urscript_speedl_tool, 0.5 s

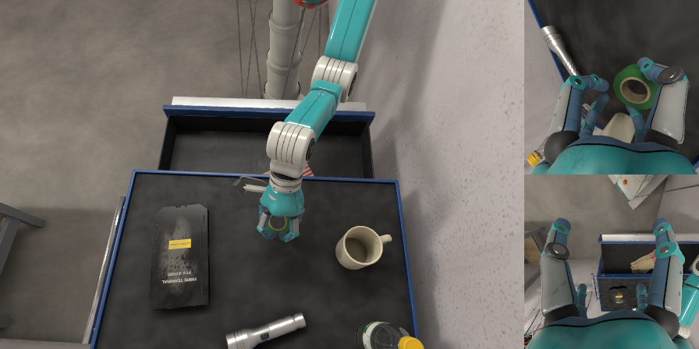R -232 420 672, 0 100 0, 67 0 -74, 126, tips 0 -73 123, 72 0 123, 0 72 123, -72 0 123. L 23 655 153, -9 84 -53, -60 38 71, 52, tips 0 52 123, 14 0 117, 0 -14 117, -42 0 123. Camera 880, -1 92 40, 100 2 0

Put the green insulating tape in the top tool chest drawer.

speedl(in_tool([0.000, 0.000, 0.000, 0.00, 0.00, 0.00]), a=5) # right
rq_move(0) # right
set_thumb([0.000, 0.000, 0.000]) # right
set_index([0.000, 0.000, 0.000]) # right
set_middle([0.000, 0.000, 0.000]) # right
set_ring([0.000, 0.000, 0.000]) # right
speedl(in_tool([-0.009, 0.129, -0.060, -0.04, 0.04, 0.09]), a=5) # left
rq_move(183) # left
set_thumb([0.000, -0.007, -0.002]) # left
set_index([-0.007, 0.000, -0.004]) # left
set_middle([0.000, 0.006, -0.004]) # left
set_ring([0.008, 0.000, -0.005]) # left
